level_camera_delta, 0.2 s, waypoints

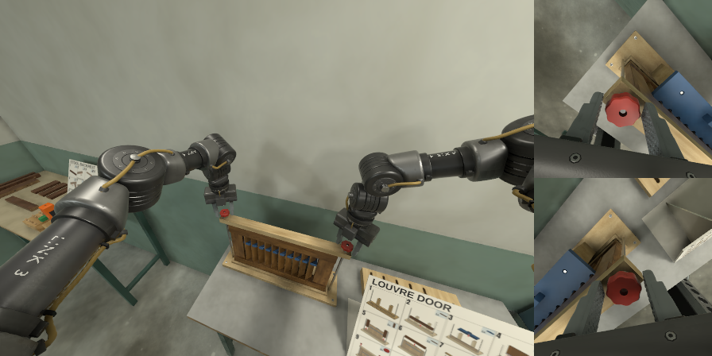R 263 512 357, 0 100 0, 65 0 -76, 46. L -168 512 507, 0 100 0, 98 0 18, 46. Base. Camera 836, 0 56 83, 100 0 0

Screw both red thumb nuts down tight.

R499500499500501500460 L500500500500501500460 B500500500
